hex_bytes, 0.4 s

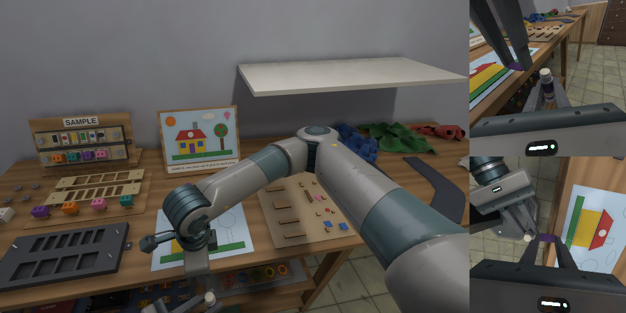R -83 559 221, 0 100 1, -21 -1 98, 39. L -56 631 174, 70 42 58, 64 0 -77, 27. Base. Head -12 39. Camera 1406, 0 63 78, 100 0 0

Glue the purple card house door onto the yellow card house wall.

931BDF8E981B803820C167FE7FD7FD800800800FF4800800800800800
